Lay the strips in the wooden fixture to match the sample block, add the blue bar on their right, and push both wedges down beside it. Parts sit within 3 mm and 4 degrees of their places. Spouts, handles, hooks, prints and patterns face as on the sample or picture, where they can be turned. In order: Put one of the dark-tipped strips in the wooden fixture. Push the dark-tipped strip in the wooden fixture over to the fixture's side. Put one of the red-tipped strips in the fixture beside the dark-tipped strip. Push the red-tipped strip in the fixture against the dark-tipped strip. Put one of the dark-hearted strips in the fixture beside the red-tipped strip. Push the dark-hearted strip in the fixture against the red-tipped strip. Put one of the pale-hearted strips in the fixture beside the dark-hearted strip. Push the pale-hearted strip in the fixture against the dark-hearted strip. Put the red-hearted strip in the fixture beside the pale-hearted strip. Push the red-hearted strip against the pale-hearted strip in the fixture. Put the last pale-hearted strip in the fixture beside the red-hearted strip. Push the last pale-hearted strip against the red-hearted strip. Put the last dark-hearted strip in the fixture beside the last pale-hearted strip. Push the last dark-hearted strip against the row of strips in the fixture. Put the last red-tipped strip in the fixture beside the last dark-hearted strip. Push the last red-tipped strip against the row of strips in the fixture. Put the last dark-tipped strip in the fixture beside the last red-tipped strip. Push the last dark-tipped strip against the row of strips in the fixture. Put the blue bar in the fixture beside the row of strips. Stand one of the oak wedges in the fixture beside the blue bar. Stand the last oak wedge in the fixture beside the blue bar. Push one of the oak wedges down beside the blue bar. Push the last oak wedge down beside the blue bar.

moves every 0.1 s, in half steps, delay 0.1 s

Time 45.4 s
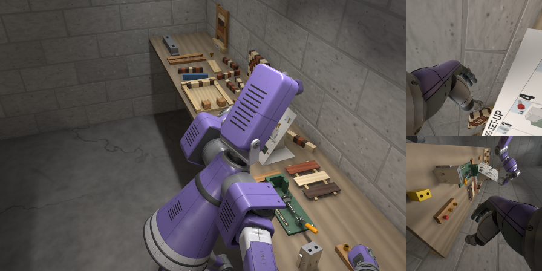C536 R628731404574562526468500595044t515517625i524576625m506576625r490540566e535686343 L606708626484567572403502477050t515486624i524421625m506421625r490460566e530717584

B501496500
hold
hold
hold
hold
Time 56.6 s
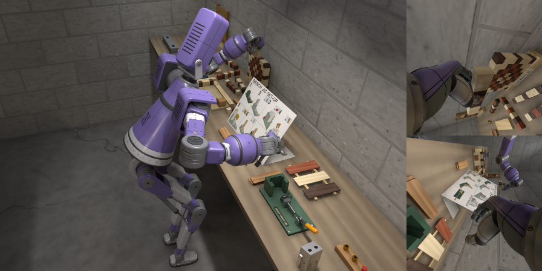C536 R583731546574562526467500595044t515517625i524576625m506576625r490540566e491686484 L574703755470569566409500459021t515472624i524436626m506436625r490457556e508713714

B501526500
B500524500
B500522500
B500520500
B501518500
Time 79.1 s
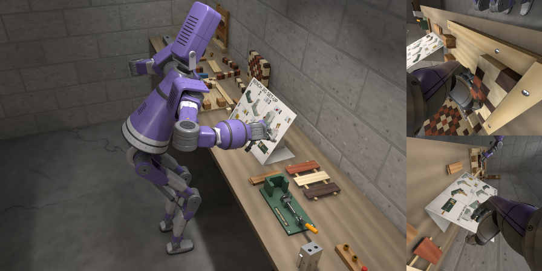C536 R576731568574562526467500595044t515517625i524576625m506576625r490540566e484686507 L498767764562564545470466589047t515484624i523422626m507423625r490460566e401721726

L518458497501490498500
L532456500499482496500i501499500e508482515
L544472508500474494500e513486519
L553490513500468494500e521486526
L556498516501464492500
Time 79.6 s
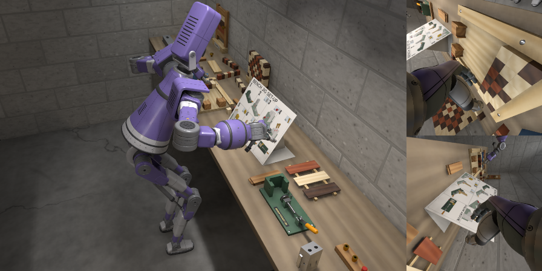C536 R576731568574562526467500595044t515517625i524576625m506576625r490540566e484686507 L505758765557562554456467584050t515485624i524421626m507420625r490460566e403718729

L556500514499464491500
L556502514499466491500
L556502514499466491500
L556500514499466491500
L554500514501466492500
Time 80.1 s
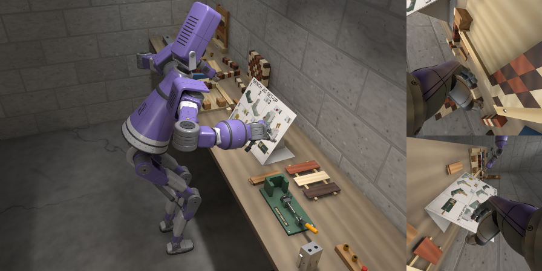C536 R576731568574562526467500595044t515517625i524576625m506576625r490540566e484686507 L519758770541559569430472565050t515485624i524421626m507420625r490460566e411716737

L556500516501464492500
L556500516499464491500
L554500516499468491500
L549502512499472491500
L540500507500478494500e558448530
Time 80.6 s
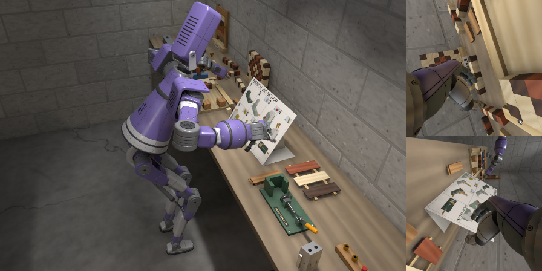C536 R576731568574562526467500595044t515517625i524576625m506576625r490540566e484686507 L533758775523557579412478541050t515485624i524421626m507420625r490460566e427712747

L522498509499484496500e542456518
Le520472509
L501502503
L500504500500500500500e502498501
Le500502500
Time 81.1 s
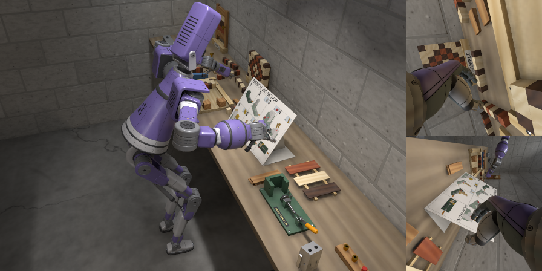C536 R576731568574562526467500595044t515517625i524576625m506576625r490540566e484686507 L536758776517557581408481533050t515485624i524421626m507420625r490460566e436704751

L500500500
hold
hold
hold
B500502500
B500506500
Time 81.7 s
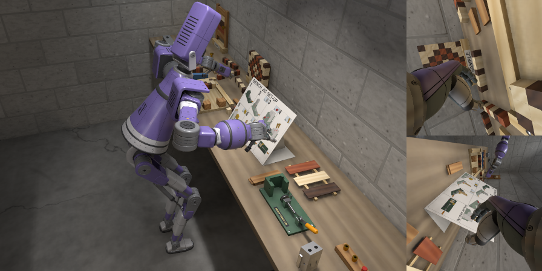C536 R576731568574562526467500595044t515517625i524576625m506576625r490540566e484686507 L537758776517556581407481533050t515485624i524421626m507420625r490460566e436704751

B500510501
B500514501
B500518500
B500523500
B501526500
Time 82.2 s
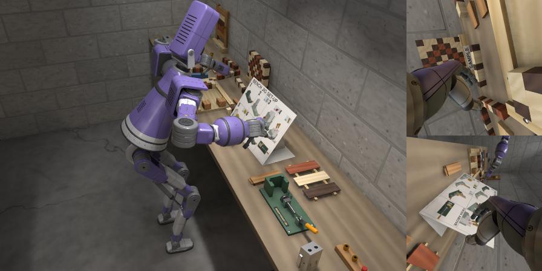C536 R574731574574562526467500594044t515517625i524576625m506576625r490540566e482686513 L534758783517556581407480532050t515485624i524421626m507420625r490460566e434704757

B501529501
B501531501
B500533501
B500535501
B500537501
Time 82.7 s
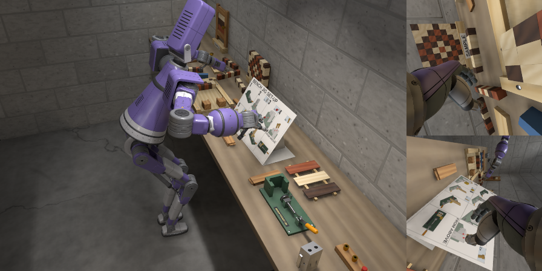C536 R569731590574562526467500594044t515517625i524576625m506576625r490540566e478686528 L529758799516556581407480532050t515485624i524421626m507420625r490460566e429704772

B501539500
B501540500
B500540501
B500539501
B500538501
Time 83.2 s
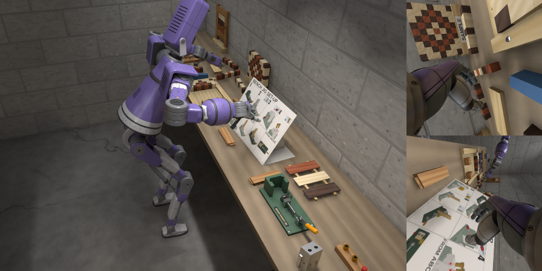C536 R563731610574562526467500594044t515517625i524576625m506576625r490540566e472686547 L522758819516556581407481532050t515485624i524421626m507420625r490460566e422704791

B501538501
B501536501
B501534500
B500531500
B500529501
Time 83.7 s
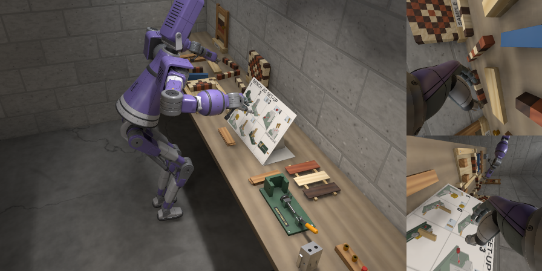C536 R557731629574562526467500594044t515517625i524576625m506576625r490540566e466686565 L516758837516556581407481532050t515485624i524421626m507420625r490460566e416704809

B500525501
B500522501
B500518500
B500514500
B500510500
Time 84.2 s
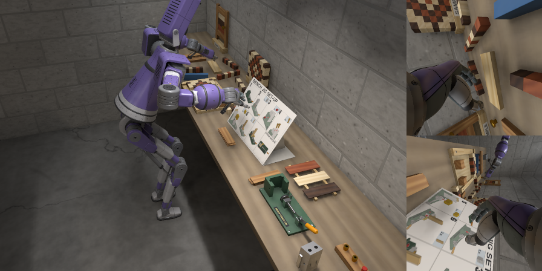C536 R553731640574562527466500594044t515517625i524576625m506576625r490540566e462686577 L511758848516556581407481532050t515485624i524421626m507420625r490460566e411704821

B500506500
hold
hold
hold
L516500508501494498500
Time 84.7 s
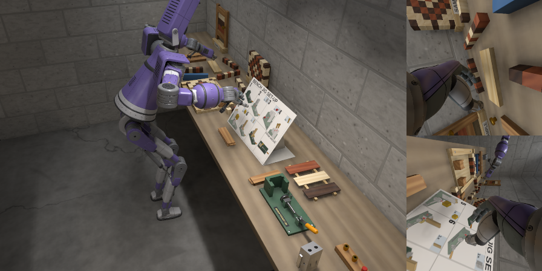C536 R553731642574562527466500594044t515517625i524576625m506576625r490540566e461686580 L511758850516556581407481532050t515485624i524421626m507420625r490460566e410704824

L537500515499486496500
L567502520499478496500
L585500524500472494500
L597500526501468492500
L596498528501464492500
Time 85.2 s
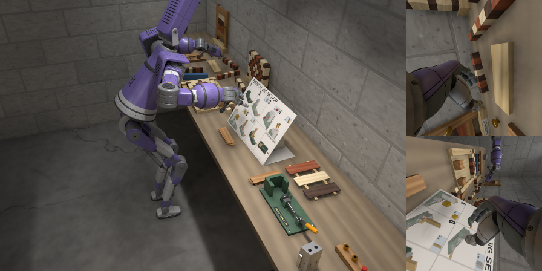C536 R553731642574562527466500594044t515517625i524576625m506576625r490540566e461686580 L524758855504557582402485515050t515485624i524421626m507420625r490460566e423729819

L590498526501462492500
L580500525501462490500
L570500523501462490500
L557500519501464490500
L540500513501464490500
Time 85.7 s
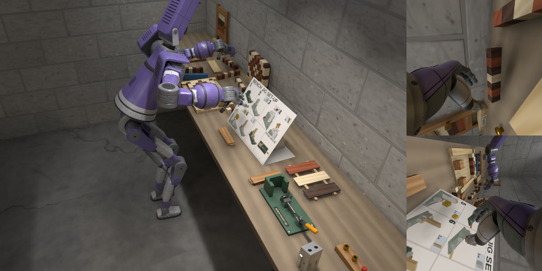C536 R553731642574562526466500594044t515517625i524576625m506576625r490540566e461686580 L545758862480557579402492482050t515485624i524421626m507420625r490460566e456739809

L524500510501462490500
L515506507501464492500
L511512504501468492500
L505524504500478494500
L503530503499486496500
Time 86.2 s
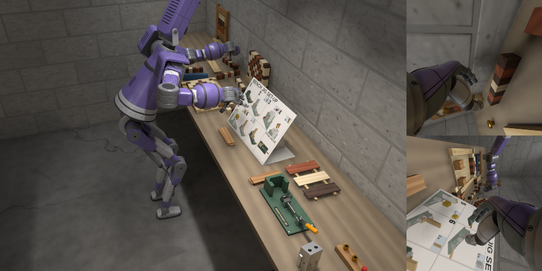C536 R553731642574562527466500594044t515517625i524576625m506576625r490540566e461686580 L550760863462560570412499453050t515485624i524421626m507420625r490460566e475736799

L501524503
hold
hold
hold
L500514500t500498500i500502500m500503500
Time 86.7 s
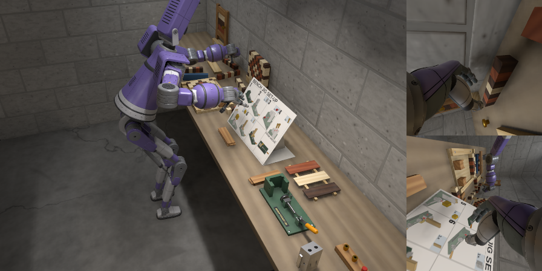C536 R553731642574562527466500594044t515517625i524576625m506576625r490540566e461686580 L551763863460560569414500449050t515485624i524421626m507420625r490460566e478735797

L501530498t500495500i500505500m500505500
L501540498t500495500i500505500m500505500
L501540498t500495500i500505500m500505500
L500536500t500496500i500506500m500505500
L500530500t500496500i500506500m500505500
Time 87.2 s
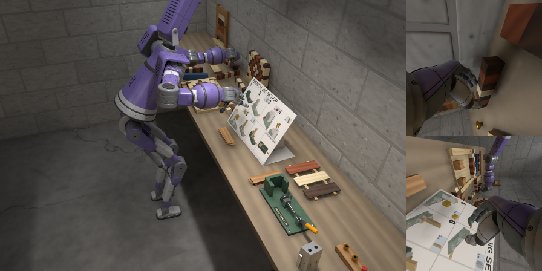C536 R553731642574562527466500594044t515517625i524576625m506576625r490540566e461686580 L551772863460560569414500449039t515480624i524427626m507427625r490460566e478737796

L500522500t500496500i500506500m500505500
L501516498t500496500i500506500m500505500
L500508500t500496500i500506500m500505500
Lt500495500i500503500m500505500
Lt500495500i500500499m500505500
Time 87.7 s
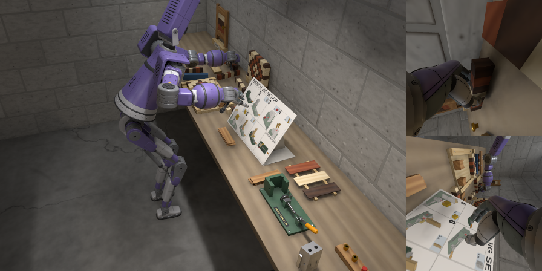C536 R553731642574562527466500594044t515517625i524576625m506576625r490540566e461686580 L551776863460560569414500449025t515475625i524435626m507434625r490460566e479738794

Lt500500499m500506500
Lt500496499i499504499m500502499
L500500500t501491497i499507499m499504497r500500498
L500496500t501484497i499508499m499505497r500500497
L500480500
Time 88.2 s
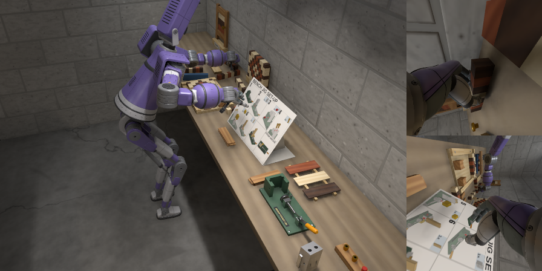C536 R553731642574562527466500594044t515517625i524576625m506576625r490540566e461686580 L551776863460560569414500449022t515474624i524437625m506437625r490460565e479738794

L500462500t501486497r500500497
L500440500r500500497
L501428498i499508498
L502432501r500500497
L500454500
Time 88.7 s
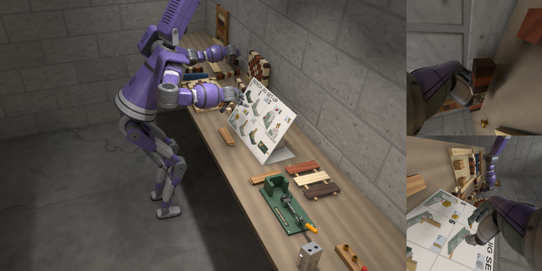C536 R553731642574562527466500594044t515517625i524576625m506576625r490540566e461686580 L551763863460560569414500450021t515473625i524437626m506436625r490460561e478736797

L500476500r500499497
hold
hold
Lr500499498
hold
B496503500
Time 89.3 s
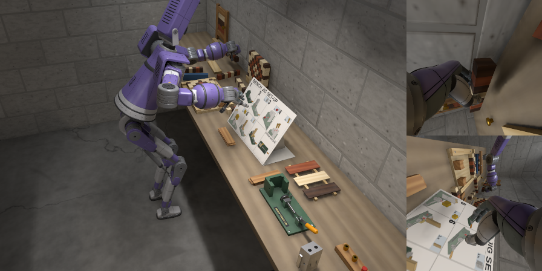C536 R553731642574562527466500594044t515517625i524576625m506576625r490540566e461686580 L551758863460560569414500449021t515473625i524437626m506436625r490458557e478734798

B490509500
B482516500
B475522500
B469526500
B464530500
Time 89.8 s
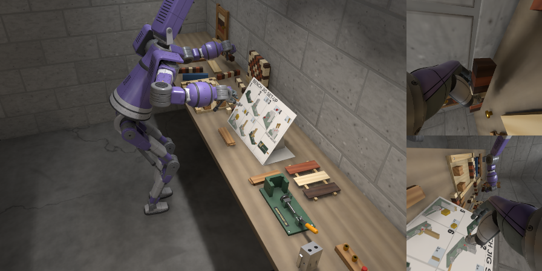C536 R543731646574562527466500594044t515517625i524576625m506576625r490540566e453686583 L541758867460560569414500449021t515473625i524437626m506436625r490458556e470734801

B460534500
B458536500
B457537500
B458536500
B460534500
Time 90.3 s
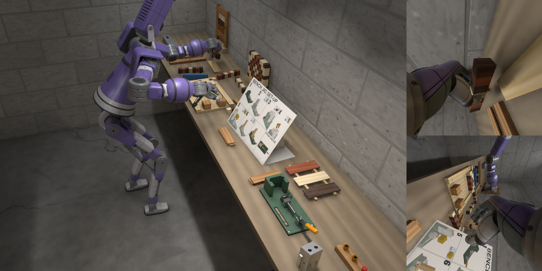C536 R516731656574562527466500594044t515517625i524576625m506576625r490540566e427686593 L514759877460560569414500449021t515473625i524437626m506436625r490458556e444734811

B463531500
B468527500
B473523500
B480518500
B487511500
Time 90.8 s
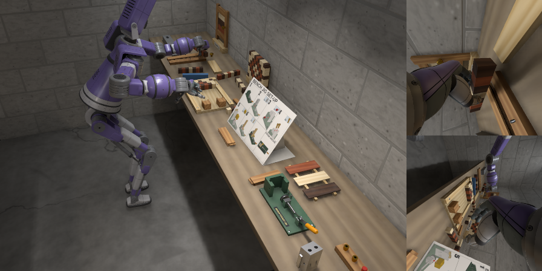C536 R495731664574562527466500594044t515517625i524576625m506576625r490540566e405686602 L493758885460560569414500449021t515473625i524437626m506436625r490458556e422735819

Lt500487496i498509497m500505498r500499500 B494505500
hold
hold
hold
hold
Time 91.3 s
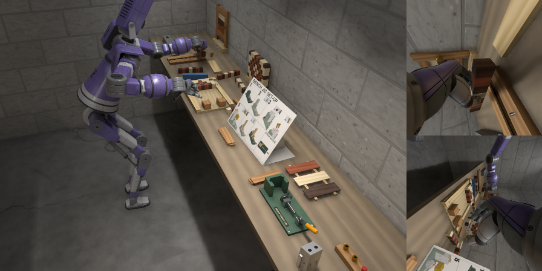C536 R493731665574562527466500594044t515517625i524576625m506576625r490540566e400686603 L491759886460560569414500449021t514473624i523437625m506437625r490457556e418735821

hold
hold
hold
L506500483500506500500
L511500461500516500500
L518500434500526500500
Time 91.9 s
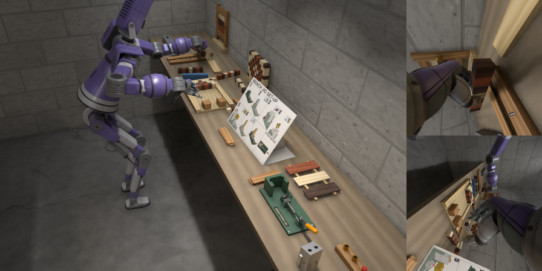C536 R492731665574562527466500594044t515517625i524576625m506576625r490540566e400686603 L491758885461560569413500451021t514473624i523437625m506437625r490457556e417735821

L523498417497532501500
L526500408497536501500
L526500401499538502500
L524500396499540502500
L523498398497540501500
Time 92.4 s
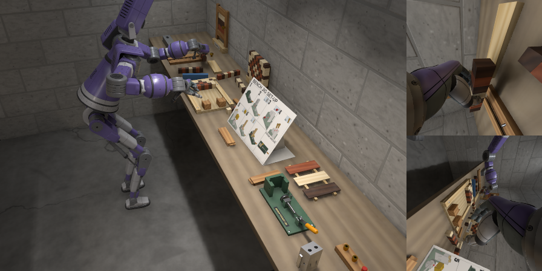C536 R492731665574562527466500594044t515517625i524576625m506576625r490540566e400686603 L498759864482561577402499478021t514473624i523437625m506437625r490457556e411743819

L521500398497540501500
L521500399498538499500e489512496
L519500399498538499500
L516498400497538501500
L514500395497540501500t502487497m500504499
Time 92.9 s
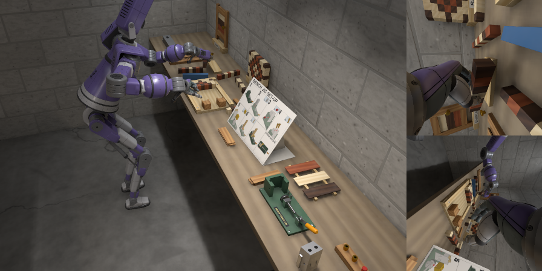C536 R492731665574562527466500594044t515517625i524576625m506576625r490540566e400686603 L505758837510561578401499513021t514473624i523437625m506437625r490457556e407748817

L509500396497540501500
L507500395497540501500
L506498394498540499500
L501500395498540499500
L495500393497540501500
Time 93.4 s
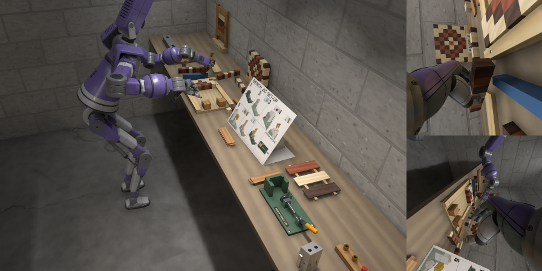C536 R492731665574562527466500594044t515517625i524576625m506576625r490540566e400686603 L509758809536563569412498548022t514473624i523437625m506436626r490457556e406751815

L491498394497540501500
L488498391497540501500
L484500389497540501500
L482500391497538501500
L481500393497538501500
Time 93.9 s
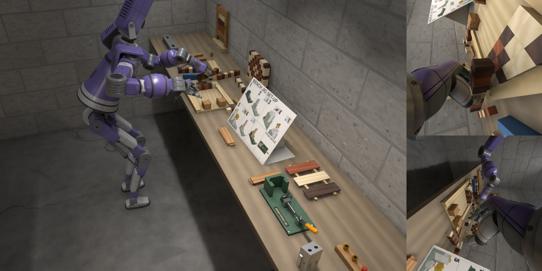C536 R492731665574562527466500594044t515517625i524576625m506576625r490540566e400686603 L507758779558564550435499576022t514473624i523437625m506436626r490457556e407752812

L483500393498538499500
L483504398498536499500
L484512408499532502500
L491522438499522502500
L496530467498512499500
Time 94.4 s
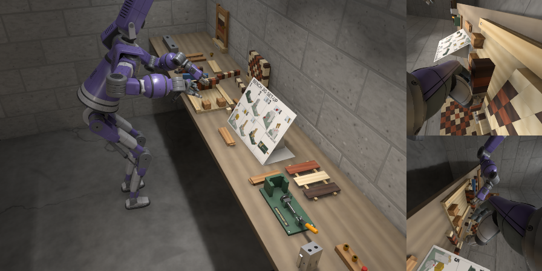C536 R492731665574562527466500594044t515517625i524576625m506576625r490540566e400686603 L503759751571565528463499593022t514473624i523437625m506436626r490457556e411753807

L498524487498506499500
hold
hold
hold
L498506499497502501500
L498512499493502502500
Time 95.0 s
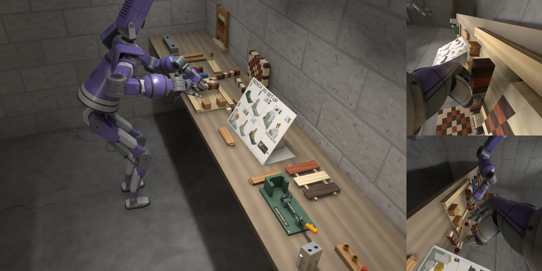C536 R492731665574562527466500594044t515517625i524576625m506576625r490540566e400686603 L503764747572565524469500595022t514473624i523437625m506436626r490457556e411754806

L498516499
L500516500
L502516501498502499500
L504516501
L501514503501500498500
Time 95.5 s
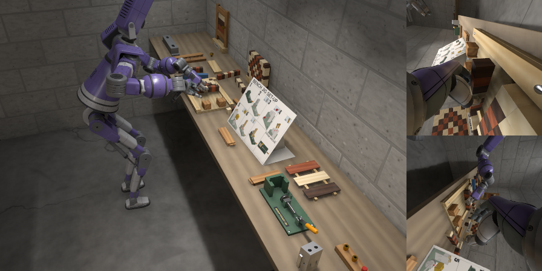C536 R492731665574562527466500594044t515517625i524576625m506576625r490540566e400686603 L503768747572566520470503595022t514473624i523437625m506436626r490457556e409755806

L498512499501500496500
L498510499502500494500
L498508499502500494500
L498508499502500494500t503488497m500505498
L496506499502500494500
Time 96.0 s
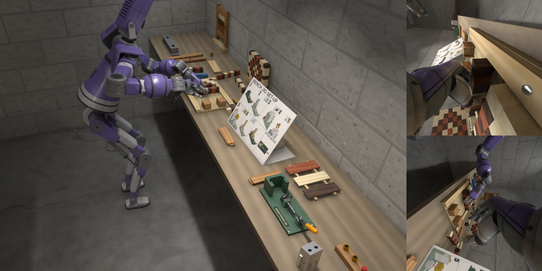C536 R492731665574562527466500594044t515517625i524576625m506576625r490540566e400686603 L503771747574563521470503595022t514473624i523437625m506436626r490457556e406757806

L498504499
hold
hold
hold
L500502500t501494499i500504499m500502499
L499504502t501500500i500501500m500501500
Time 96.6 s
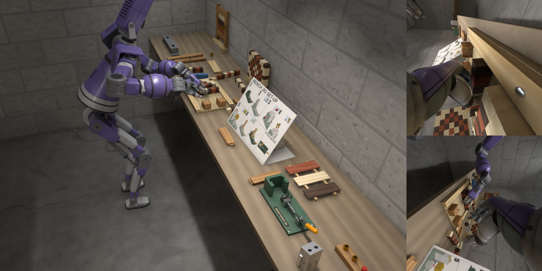C536 R492731665574562527466500594044t515517625i524576625m506576625r490540566e400686603 L503771747576561522470503595022t515473624i523437625m507437625r490457556e405757805

Lt500501500i500499500m500499500
L499504502502500501500t500501500i500498500m500498500
L501498503508500503500t500502500i500498500m500497500
L501492503517498506500t500503500i500497500m500497500
L502486501525498506500t500508500i500490500m500491500r500501504
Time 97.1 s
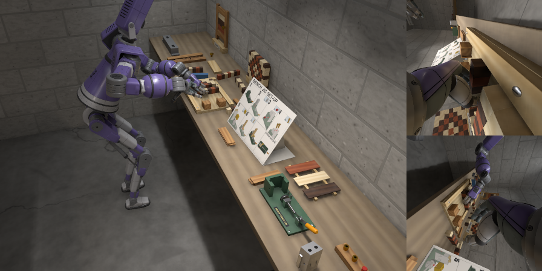C536 R492731665574562527466500594044t515517625i524576625m506576625r490540566e400686603 L503772747575562523470501595026t515475624i524435626m507434626r490457556e406757805

L503482499531498508500i500490500m500490500r500502506
L502482501531498508500t500505500r500503507
L500484506527498507500r500501505
L494490519518500504500r500501504
L489496534
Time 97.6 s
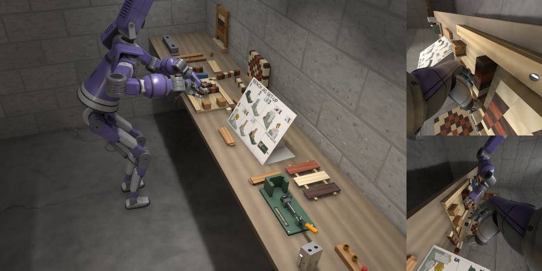C536 R492731665574562527466500594044t515517625i524576625m506576625r490540566e400686603 L503768748571559539469475592044t515483624i524424626m507424626r490460563e415753803

L487500540r500500502
L488500536t500499500
L492500529
L495500522i500501499
L496500511
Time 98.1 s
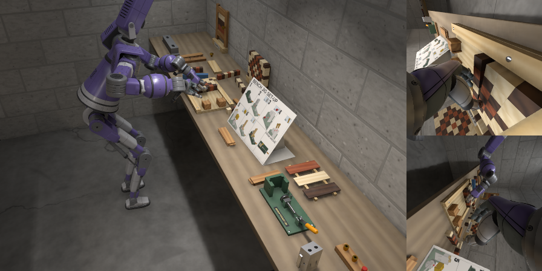C536 R492731665574562527466500594044t515517625i524576625m506576625r490540566e400686603 L500767757571558541470473591045t515483624i524423626m507423626r490460566e411751809

hold
hold
Li500503500
L500498500t500503500i499500500m500497500
L501482498i500499500
L504464499
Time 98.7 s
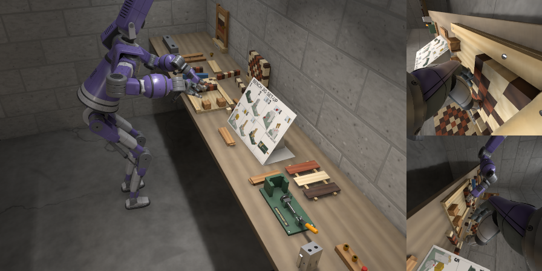C536 R492731665574562527466500594044t515517625i524576625m506576625r490540566e400686603 L499767758571558541470473591047t515483624i523422625m507422626r490460566e410751810

L525454515498498499500
L547458535496496499500
L566474554494496498500
L577490568492496497500
L580498575492494497500
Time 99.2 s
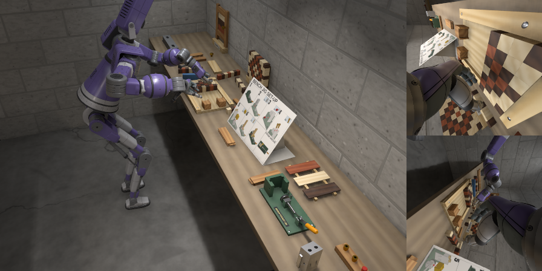C536 R492731665574562527466500594044t515517625i524576625m506576625r490540566e400686603 L510758766570558541467476591049t515485624i524421625m507420626r490460566e416746812

L580500575491494495500
L577500574491494495500
L577500578491494495500
L573500583491494495500
L568500588491494495500
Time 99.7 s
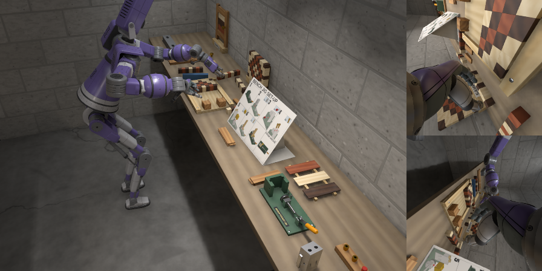C536 R492731665574562527466500594044t515517625i524576625m506576625r490540566e400686603 L531758787570559540462484591049t515485624i524421625m507420626r490460566e421738814

L558500593489492494500
L546502595487490494500
L534508595485490493500
L524514586487492494500
L514524559491494497500
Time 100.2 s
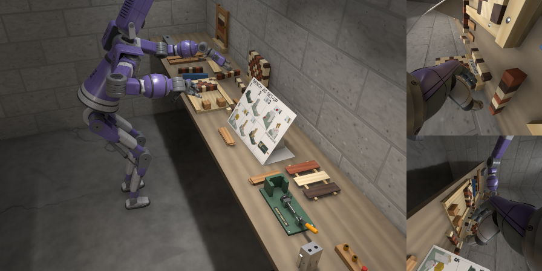C536 R492731665574562527466500594044t515517625i524576625m506576625r490540566e400686603 L543759811570560538454497589049t515485624i524421625m507420626r490460566e426731813

L508530528496496499500
L503520509
hold
hold
hold
L500516500t500496500i500503500m500503500
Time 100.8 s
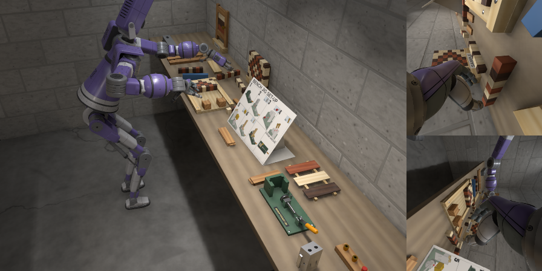C536 R492731665574562527466500594044t515517625i524576625m506576625r490540566e400686603 L544763817570560538452500588049t515485624i524421625m507420626r490460566e428730812

L501530498499500497500t500494500i500505500m500506500
L501540498
L501540498t500495500i500505500m500506500
L500536500t500496500i500504500m500506500
L498532499t500496500i500504500m500506500
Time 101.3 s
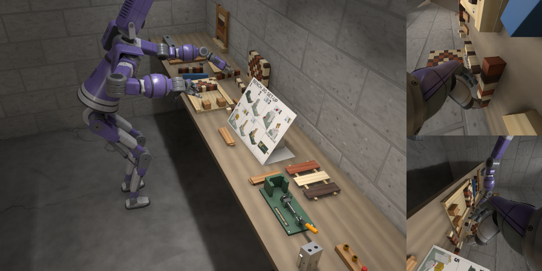C536 R492731665574562527466500594044t515517625i524576625m506576625r490540566e400686603 L545771817571560538452501588038t515479624i524426625m507427626r490460566e429732809

L500522500t500496500i500504500m500506500
L500516500t500496500i500504500m500506500
Lt500495500i500504500m500503500
Lt500495500i500504500m500500499
Lt501500500i500504500
